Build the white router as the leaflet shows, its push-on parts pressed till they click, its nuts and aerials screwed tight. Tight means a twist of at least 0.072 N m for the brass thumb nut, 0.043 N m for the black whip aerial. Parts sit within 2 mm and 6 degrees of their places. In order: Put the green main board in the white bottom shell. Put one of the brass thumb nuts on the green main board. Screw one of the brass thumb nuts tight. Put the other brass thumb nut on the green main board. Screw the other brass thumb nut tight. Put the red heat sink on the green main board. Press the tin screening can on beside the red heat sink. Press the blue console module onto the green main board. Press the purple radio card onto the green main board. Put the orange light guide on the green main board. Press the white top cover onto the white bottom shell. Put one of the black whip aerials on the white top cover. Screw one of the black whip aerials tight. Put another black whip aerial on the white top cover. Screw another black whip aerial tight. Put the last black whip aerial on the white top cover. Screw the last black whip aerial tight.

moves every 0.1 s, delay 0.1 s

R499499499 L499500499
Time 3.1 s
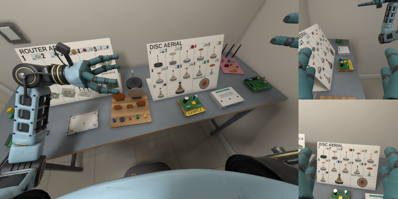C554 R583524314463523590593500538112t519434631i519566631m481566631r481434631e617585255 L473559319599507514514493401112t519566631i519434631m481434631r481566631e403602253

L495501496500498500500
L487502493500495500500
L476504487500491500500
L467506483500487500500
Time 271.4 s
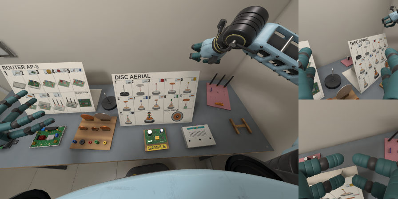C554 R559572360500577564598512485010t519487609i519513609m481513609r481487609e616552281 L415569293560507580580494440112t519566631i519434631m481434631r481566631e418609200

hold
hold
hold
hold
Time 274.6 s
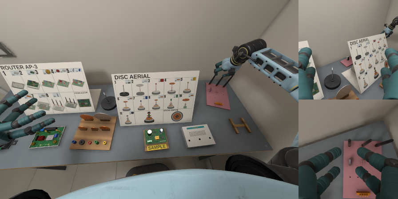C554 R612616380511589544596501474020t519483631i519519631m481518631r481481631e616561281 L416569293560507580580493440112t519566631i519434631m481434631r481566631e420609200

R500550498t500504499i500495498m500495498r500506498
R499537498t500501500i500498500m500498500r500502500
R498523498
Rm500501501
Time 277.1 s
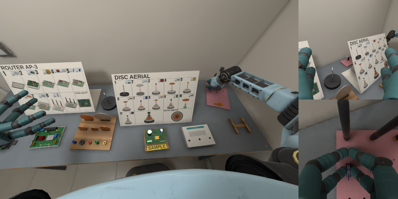C554 R612643380513589544596500472000t519493630i519506630m481509631r481491631e612568284 L416570293560507580580493440112t519566631i519434631m481434631r481566631e421609200

R500488499
R500490499t500502499
hold
hold
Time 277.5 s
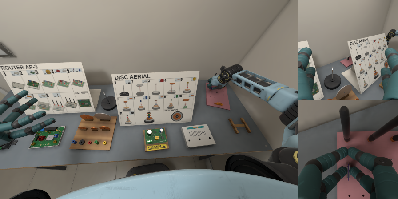C554 R612640380513589544596500472000t519493630i519506630m481509631r481491631e613567284 L416570293560507580580493440112t519566631i519434631m481434631r481566631e421609200

hold
hold
R499485499
R497470498501500500500
R489450497502500501500
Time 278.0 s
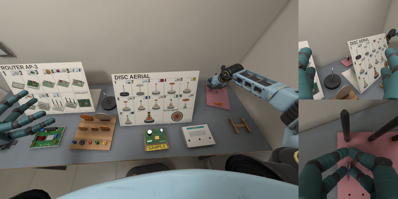C554 R612638380513589544596500472000t519493630i519506630m481509631r481491631e614566283 L416570293560507580580493440112t519566631i519434631m481434631r481566631e420609200

R478438494504500502500
R465432492505499504500
R454432490507499504500
R446434488507499505500
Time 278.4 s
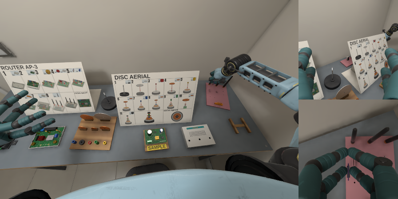C554 R605620379511587547596503472000t519493630i519506630m481509631r481491631e618560279 L416570293560507580580493440112t519566631i519434631m481434631r481566631e420610200

R441437487508499505500
R439439487508498506500
R438440487508498506500
R437441486508498506500
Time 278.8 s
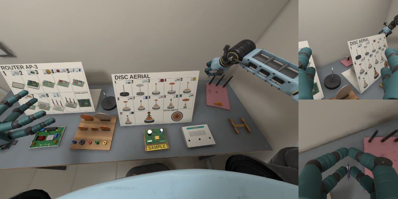C554 R587600376506583555596511474000t519493630i519506630m481509631r481491631e619557277 L416570294560507580580493440112t519566631i519434631m481434631r481566631e421609200

R436441486508498506500
R437443486508499506500
R440445487507499505500e486493523
R446450489506499504500e484490525
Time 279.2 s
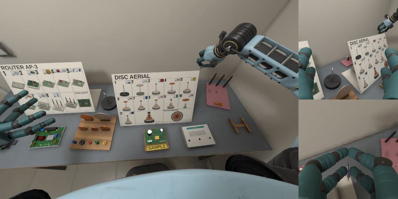C554 R568582372500578562595518477000t519493630i519506630m481509631r481491631e616556282 L416570294560507580580493440112t519566631i519434631m481434631r481566631e421609200

R454457490504499503500e483491524
R465467492503499502500
R475477494
R486486496
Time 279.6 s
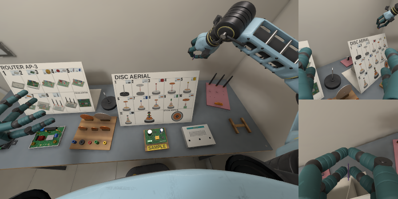C554 R554570370497575566595522478000t519493630i519506630m481509631r481491631e612553289 L416569294560507580580493440112t519566631i519434631m481434631r481566631e421609200

hold
hold
hold
hold
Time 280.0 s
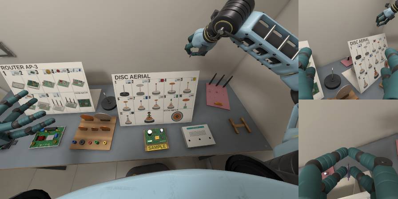C554 R551567369497575566595523479000t519493630i519506630m481509631r481491631e611553290 L416570293560507580580493440112t519566631i519434631m481434631r481566631e421609200

R500499499
B500504506
B501512518
B501521531
B501529543
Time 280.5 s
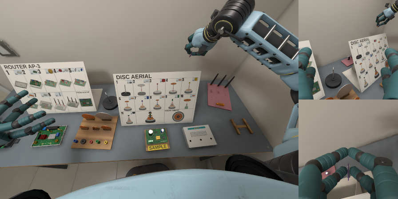C554 R551567369496575566595523479000t519493630i519506630m481509631r481491631e606553292 L416569294560508580580494440112t519566631i519434631m481434631r481566631e418609198

B500537554
B500543564
B499548571
B499551577
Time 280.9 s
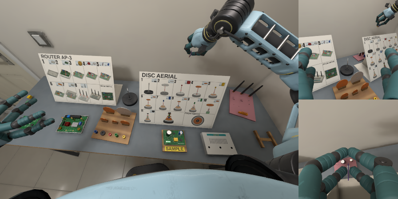C554 R551567369497575566595523479000t519493630i519506630m481509631r481491631e606553292 L416570293560507580580493440112t519566631i519434631m481434631r481566631e418609197

B499553580
B499553580
B500553578
B500550574
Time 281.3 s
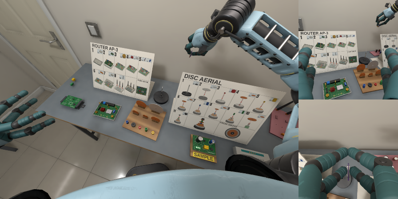C554 R552567369497575566595523479000t519493630i519506630m481509631r481491631e606553292 L416570293560507580580493440112t519566631i519434631m481434631r481566631e419609197

B500545568
B500540559
B500533549
B500525538
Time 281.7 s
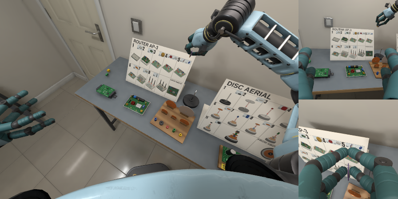C554 R552567369497575566595522479000t519493630i519506630m481509631r481491631e609553291 L416570293560507580580493440112t519566631i519434631m481434631r481566631e421609198

B500517526
B501508512
hold
hold
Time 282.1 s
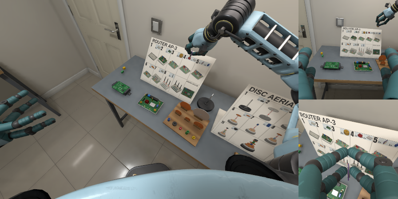C554 R552567369497575566595522479000t519493630i519506630m481509631r481491631e612553290 L417570294560507580580493440112t519566631i519434631m481434631r481566631e422610200

hold
hold
hold
hold
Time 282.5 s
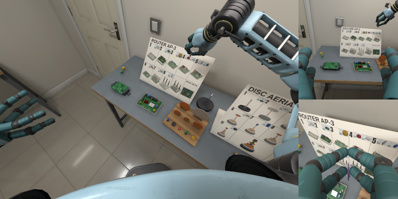C554 R551567369497575566595523479000t519493630i519506630m481509631r481491631e610553290 L416570293560507580580493440112t519566631i519434631m481434631r481566631e420609200

hold
hold
R492509498499501500500
R480519496498502499500
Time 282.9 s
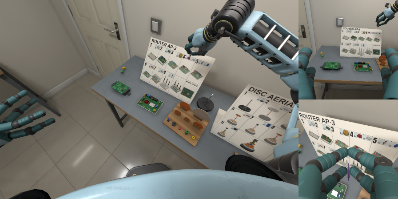C554 R551567369497575566595523479000t519493630i519506630m481509631r481491631e610553290 L416570294560507580580493440112t519566631i519434631m481434631r481566631e421609200

R465534493496503499500
R454545491495505498500
R446553490493507498500
R442556490492509497500
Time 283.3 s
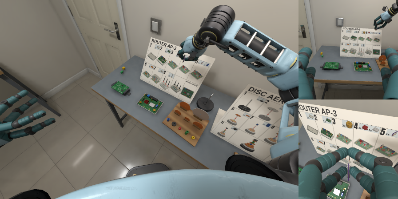C554 R541578368500578563594521474000t519493630i519506630m481509631r481491631e603557298 L416570294560507580580493440112t519566631i519434631m481434631r481566631e421609200

R440557489491510497500
R440557489491510496500
R440558488491510496500
R440558488491510496500
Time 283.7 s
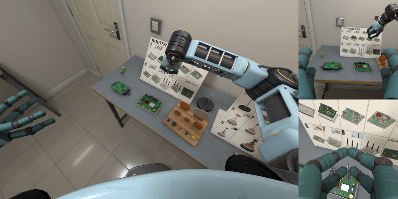C554 R523596365509584554592514463000t519493630i519506630m481509631r481491631e585563307 L416570293560507580580493440112t519566631i519434631m481434631r481566631e421609199

R441559488492510496500
R442559489492510496500
R446560490493509496500
R452560491494508497500
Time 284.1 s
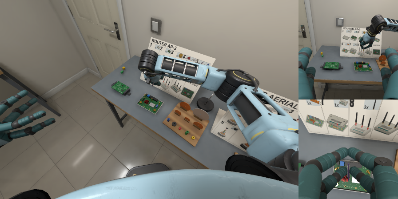C554 R505614362519588544587505452000t519493630i519506630m481509631r481491631e564570311 L416570293560507580580493441112t519566631i519434631m481434631r481566631e421609199

R464558492496506498500
R477552494498505498500
R488541496
R496530498500501500500
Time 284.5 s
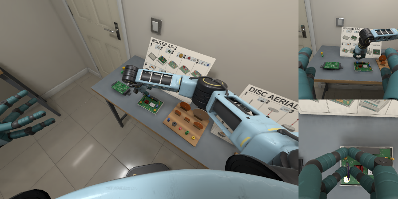C554 R494632360526589538584499445000t519493630i519506630m481509631r481491631e550576309 L416570293560507580580493440112t519566631i519434631m481434631r481566631e421609199

R500518499
R501509500
hold
hold
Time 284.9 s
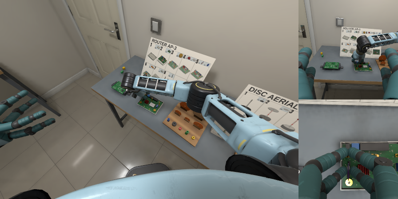C554 R493638360526589538583500445000t519493630i519506630m481509631r481491631e548578308 L416570293560507580580493440112t519566631i519434631m481434631r481566631e421609199

R501500499
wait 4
R502499500
hold
hold
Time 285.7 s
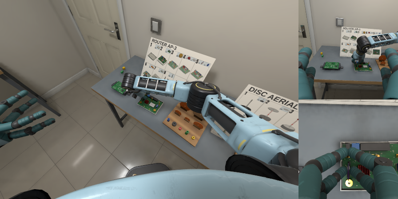C554 R493638360525589538583500445000t519493630i519506630m481509631r481491631e549578308 L416570293560507580580493440112t519566631i519434631m481434631r481566631e421609200

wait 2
R502501499
R502502499
R503503499
R503503499
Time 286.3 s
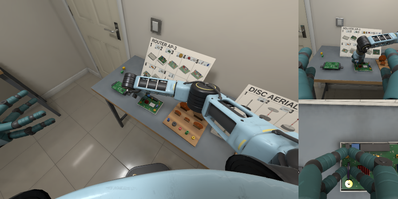C554 R493639360525589538583500445000t519493630i519506630m481509631r481491631e549578308 L416570293560507580580493440112t519566631i519434631m481434631r481566631e421609200

R502503499
R502503499
R501502499
hold
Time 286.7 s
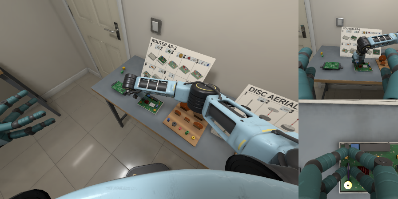C554 R494640360525589538583500445000t519493630i519506630m481509631r481491631e549578308 L416570293560507580580493440112t519566631i519434631m481434631r481566631e421609199

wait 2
R501500500
R501501500500501500500
R501503500
R501504499500500500500
